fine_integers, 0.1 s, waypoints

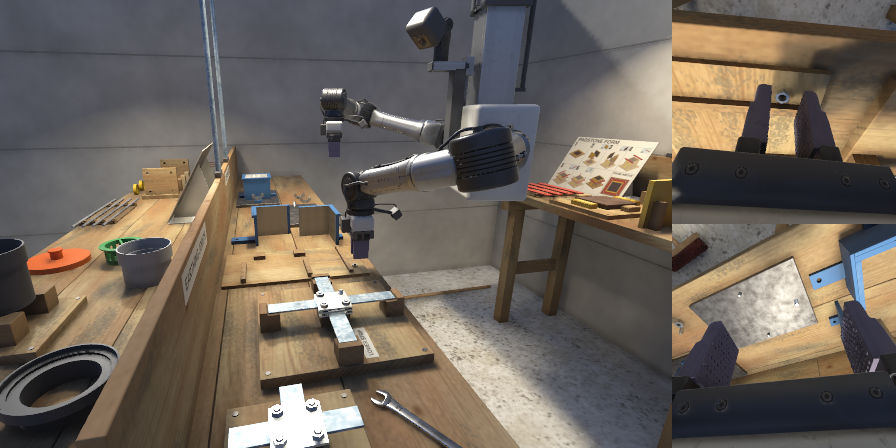R 483 -84 263, 0 0 -100, 0 100 0, 94. L 413 321 51, 0 0 -100, -14 99 0, 24. Base. Camera 462 1196 394, 1 -96 -29, -100 -1 0
48324,-8411,26344,5,31411,-8,9400,41272,32103,5079,2136,-31329,-4,2401,0,0,0

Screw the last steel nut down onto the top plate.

48325,-8411,26340,6,31412,-6,9400,41455,32120,3265,2180,-31305,-21,2401,8,-26,4
